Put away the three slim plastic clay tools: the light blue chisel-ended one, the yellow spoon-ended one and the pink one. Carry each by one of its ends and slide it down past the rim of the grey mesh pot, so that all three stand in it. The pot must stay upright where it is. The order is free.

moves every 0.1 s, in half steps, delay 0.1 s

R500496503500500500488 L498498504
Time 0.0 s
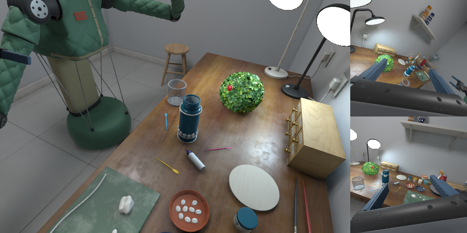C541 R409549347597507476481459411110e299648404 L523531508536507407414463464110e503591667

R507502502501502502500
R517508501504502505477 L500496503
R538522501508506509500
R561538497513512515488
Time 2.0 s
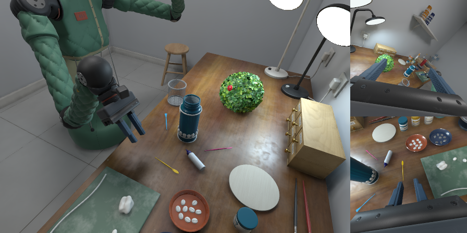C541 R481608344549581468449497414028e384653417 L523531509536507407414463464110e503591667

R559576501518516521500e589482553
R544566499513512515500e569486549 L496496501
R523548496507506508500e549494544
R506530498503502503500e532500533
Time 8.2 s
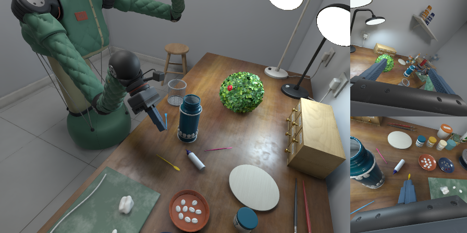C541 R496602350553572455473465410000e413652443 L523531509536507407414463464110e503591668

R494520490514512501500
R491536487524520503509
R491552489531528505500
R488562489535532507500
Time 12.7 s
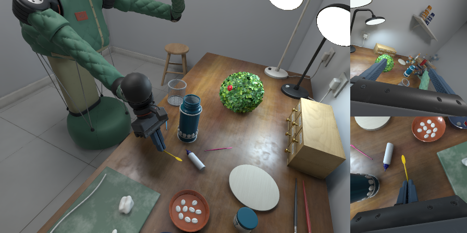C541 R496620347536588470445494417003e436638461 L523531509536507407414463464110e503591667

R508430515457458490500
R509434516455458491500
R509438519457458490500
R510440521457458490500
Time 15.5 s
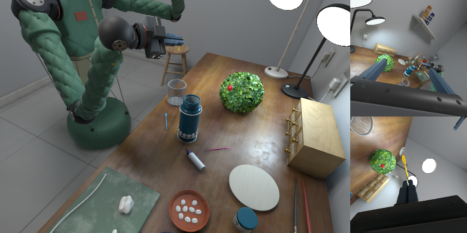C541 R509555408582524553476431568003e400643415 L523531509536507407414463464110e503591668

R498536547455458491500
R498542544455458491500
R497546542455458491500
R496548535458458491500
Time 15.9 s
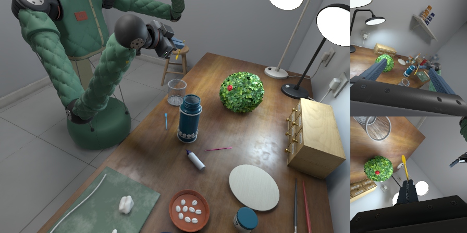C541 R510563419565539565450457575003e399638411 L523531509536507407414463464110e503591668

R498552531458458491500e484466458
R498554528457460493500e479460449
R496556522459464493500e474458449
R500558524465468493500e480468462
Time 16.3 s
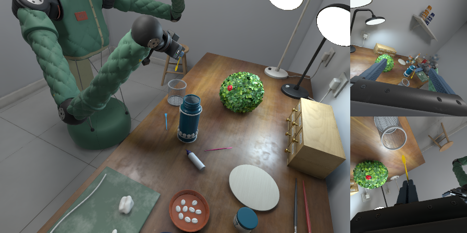C541 R510574426547557567426484565003e396632403 L523531509536507407414463464110e503591668

R500546516476478494500
R501534513486486496500
R501516507
hold
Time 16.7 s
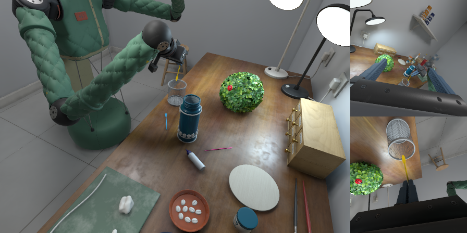C541 R510585430538568563415499552003e393628398 L523531509536507407414463464110e503591668

R497498500
hold
R497498500
R497508500500500497500
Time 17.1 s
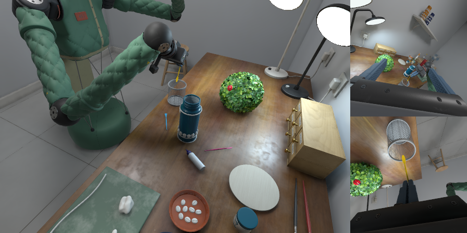C541 R510586430538568563415499552003e393628398 L523531509536507407414463464110e503591668

R496524501502500496500
R496546501508500493500
R497564503510500494500
R498574504512500492500
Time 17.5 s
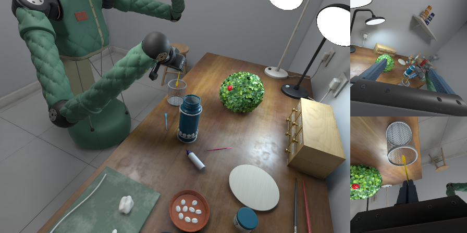C541 R510593431540565565415500552003e389633399 L523531509536507407414463464110e503591668

R500572503512500492500
R498560501509500495500
R498546501507500496500
R498532501
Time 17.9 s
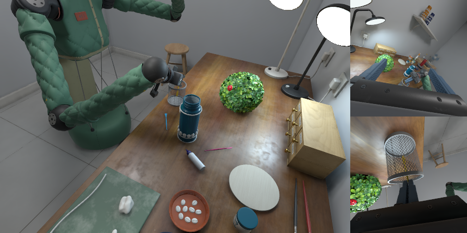C541 R510608431542558570414500552003e382643404 L523531509536507407414463464110e503591668

R497518500503500497511
hold
hold
hold
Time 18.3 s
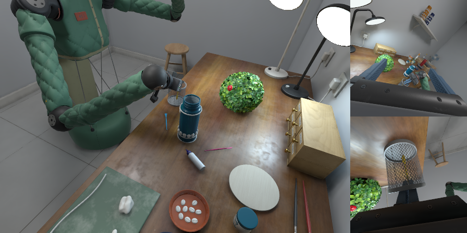C541 R510612431543556571414500552013e380646406 L523531509536507407414463464110e503591668

hold
hold
R496486495
R493468492
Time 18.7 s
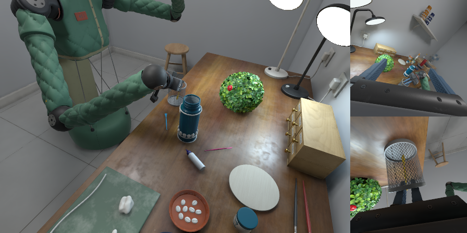C541 R510612431543556571414500552014e380646406 L523531509536507407414463464110e503591668

R488444484497500500500
R483426475494498502507
R479424470483490504500
R478438466468482506515
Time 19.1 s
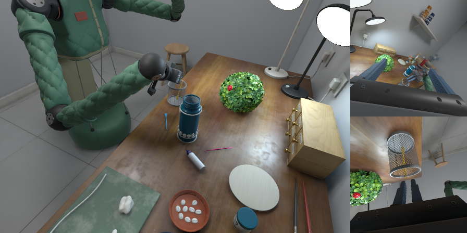C541 R508599427541559569414501551019e382641402 L523531509536507407414463464110e503591668

R476468457461478510500e512406434
R475496450458478510500e485396422
R472530447458476510500e468396424
R474550451455474510500e469402434
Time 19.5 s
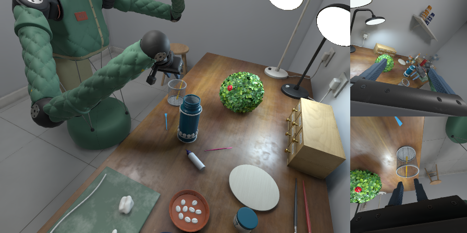C541 R503596418527579555407507535029e383621388 L523531509536507407414463464110e503591668

R477560456454476511500e479412449
R481564460451476511500e492432467
R484566466451474511500e503450482
R485568471452474512500e508452485
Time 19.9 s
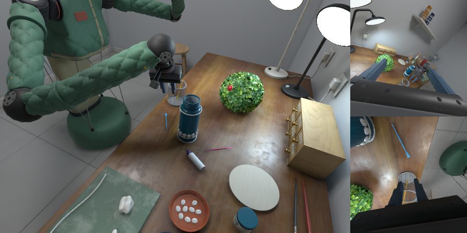C541 R499610409511595528401508513029e376602376 L523531509536507407414463464110e503591668

R487560476457476511500e511464491
R490552482463480509500
R494540490474486504500
R496528493486492502500
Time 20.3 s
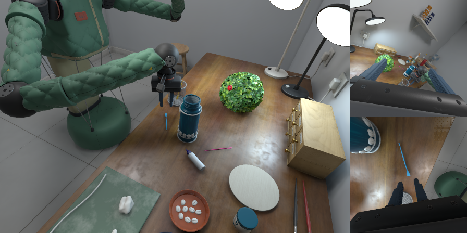C541 R497623404501600499400501496029e377595373 L523531509536507407414463464110e503591668

R497514497493496501500
hold
hold
hold
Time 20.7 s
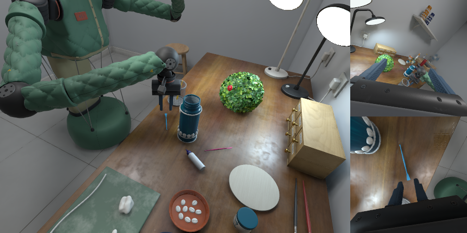C541 R497626403501600495400500493029e377595373 L523531509536507407414463464110e503591668

hold
hold
R498496501
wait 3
R499508496
R499518493
R498524491500502500500
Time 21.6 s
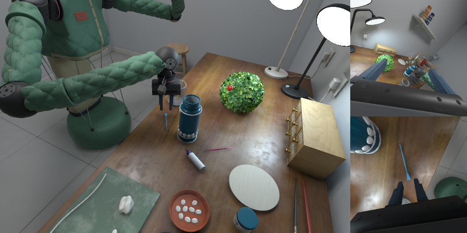C541 R497626403501600495400500493029e377595373 L523531509536507407414463464110e503591668

R498526494
R497522497
R499512498
R497504500
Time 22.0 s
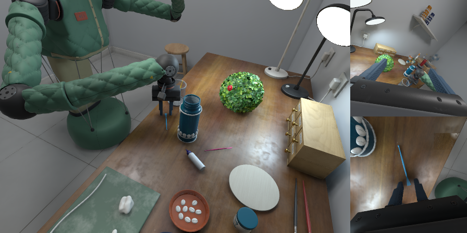C541 R497632402501600495400500494029e376598374 L523531509536507407414463464110e503591668

R498500501
R498500501500500500494
hold
hold
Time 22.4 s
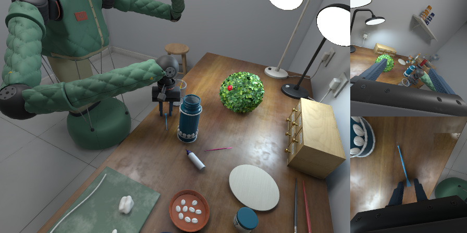C541 R497633402500600495400500494022e376598374 L523531509536507407414463464110e503591668

R498500501500500500494
hold
R498500501500500500494
hold
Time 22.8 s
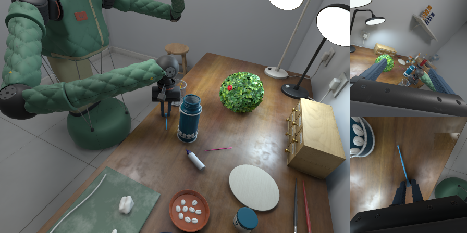C541 R497633402500600495400500494011e376598374 L523531509536507407414463464110e503591668

R498500501500500500497
hold
R498500501500500500497
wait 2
R498484501
R498466501502502499500
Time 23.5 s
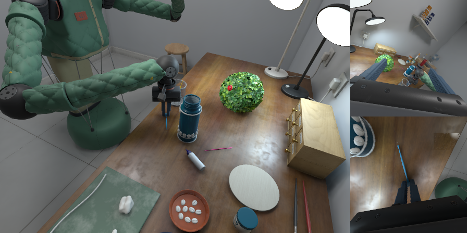C541 R497633402500600495400500494009e376598374 L523531509536507407414463464110e503591668

R502444509509514489500
R506432516518528479500
R509434519524538473500
R513440521529544472500
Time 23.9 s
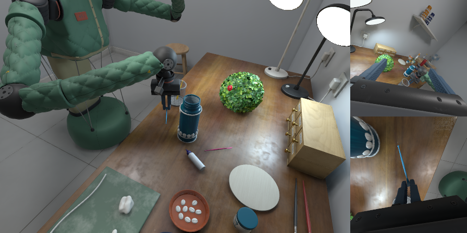C541 R498623403508600501400508505009e374597373 L523531509536507407414463464110e503591668

R515444524532546470500
R515442527532546467500
R515444527531544468500e472522501
R515442527529544469500
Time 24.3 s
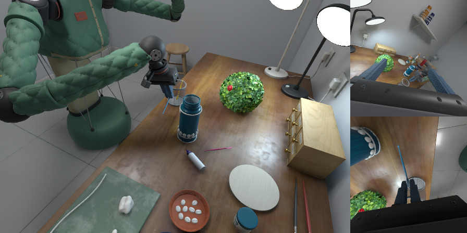C541 R501610408533593516412524540009e367601373 L523531509536507407414463464110e503591668

R515442527529544469500
R515444527531544468500
R515444527531546468500
R514444528529546469500
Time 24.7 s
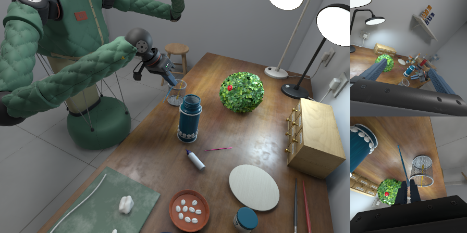C541 R505598414559578519437529572009e361606373 L523531509536507407414463464110e503591668

R512442529531546468500
R512444529529544467500
R514448531529544467500
R514452531529544469500
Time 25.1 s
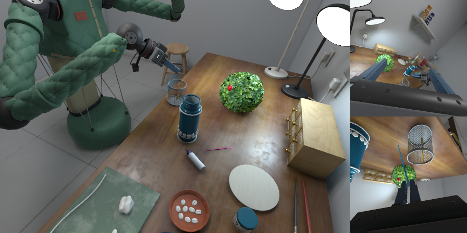C541 R508587420580559511472521594009e360614376 L523531509536507407414463464110e503591668

R515470529526540472500
R518488527521534476500
R516506515515524484500
R512514505509516489500
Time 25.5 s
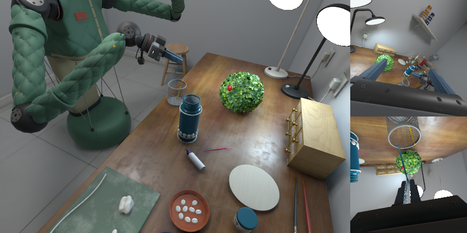C541 R512581426591541495503505600009e366628386 L523531509536507407414463464110e503591668

R506512500505508493500
hold
hold
hold
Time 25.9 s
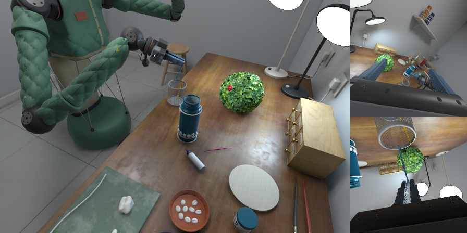C541 R514583426593536490511499599009e367634390 L523531509536507407414463464110e503591668

R500512500499500498500
R503528500
R504550499499500496500
R504562499499500493500
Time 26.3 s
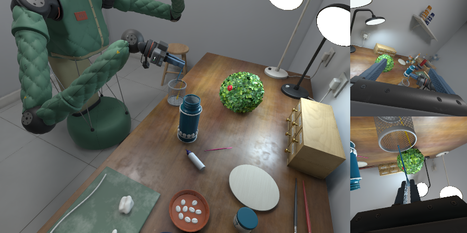C541 R514586426593535490511500599009e366635391 L523531509536507407414463464110e503591668

R502574499499500493500
R502570499499500493500
R502560499499500493500
R500544500500502494500
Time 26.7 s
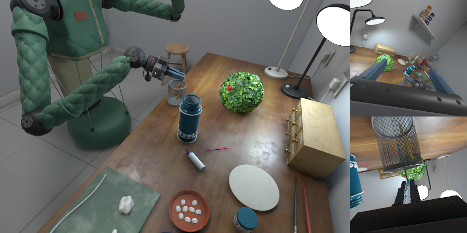C541 R515601426595531490511500599009e359644396 L523531509536507407414463464110e503591668

R499528498500502497500
R500518500499500498509
hold
R497500500
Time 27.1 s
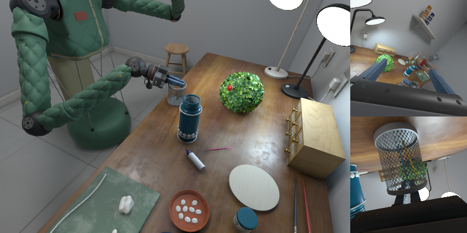C541 R516608426595528489511500599015e355648400 L523531509536507407414463464110e503591668

hold
hold
hold
R493484501
R484468500
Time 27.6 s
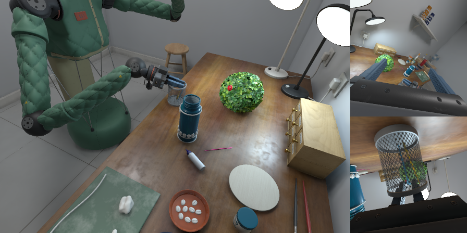C541 R516609426595528489511501599018e355648400 L523531509536507407414463464110e503591668

R474446501
R473428500501500502510
R491416481501498510500
R514416461499496520500
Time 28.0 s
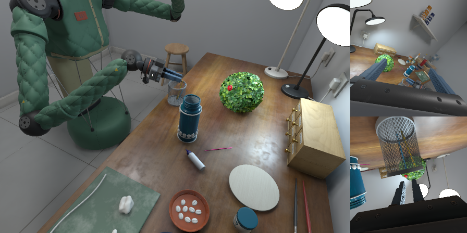C541 R512599426595529489511500599018e356644396 L523531509536507407414463464110e503591668

R532426445499492533500e580412454
R541446440500490543500e590410464
R549456431500490548500
R551466424498490549500
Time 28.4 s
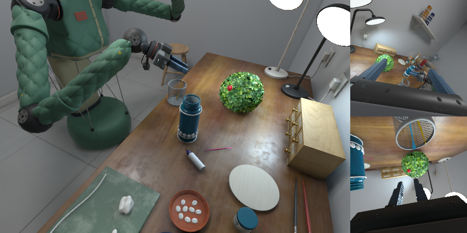C541 R518584416587548493506502600028e370627386 L523531509536507407414463464110e503591668

R552478423498488549500
R551492421498488549500
R554504419498490549500
R552514420498490549500
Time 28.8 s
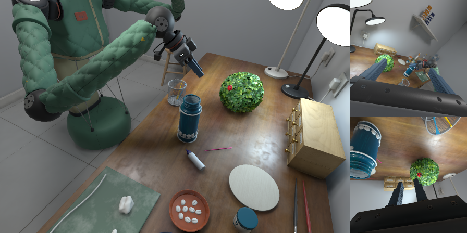C541 R529580399564577499496504600028e389605382 L523531509536507407414463464110e503591668

R548524421498490549500
R548532421498492549500
R545542424497492545500
R546552425496492538500
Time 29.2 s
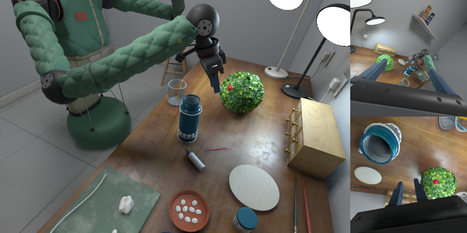C541 R541586382532595503487501599028e409587387 L523531509536507407414463464110e503591668

R546566425497496524500
R547578430498500510500
R541588438
R533590453
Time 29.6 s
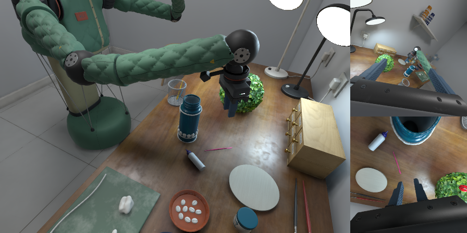C541 R552599366512599504483498599028e426575398 L523531509536507407414463464110e503591668

R519572470
R508550488496500498500
R502528496
hold
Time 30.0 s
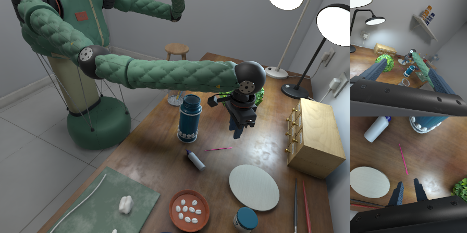C541 R557614359512599504483498599028e433574405 L523531509536507407414463464110e503590668

R494500500
hold
hold
hold
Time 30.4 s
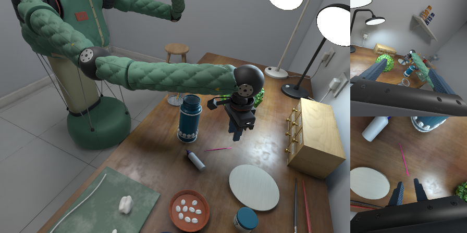C541 R557616359512599503483500599028e433575405 L523531509536507407414463464110e503590668

R497496503e521474518
Re516464512
Re515462511
Re517464514
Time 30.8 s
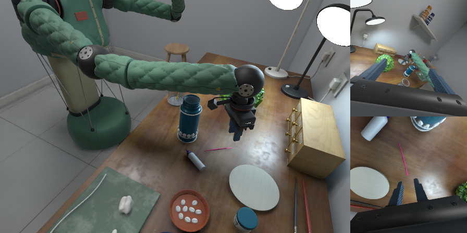C541 R557616359512599502483500599028e432573403 L523531509536507407414463464110e503590668

Re519462515
Re521466518
Re524470521
Re525468523
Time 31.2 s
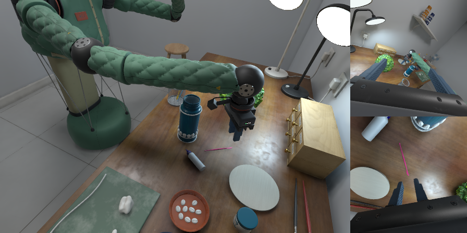C541 R557616359512599502483500599028e430566401 L523531509536507407414463464110e503590668

Re527470524
Re529476528
Re528482529
Re528478529
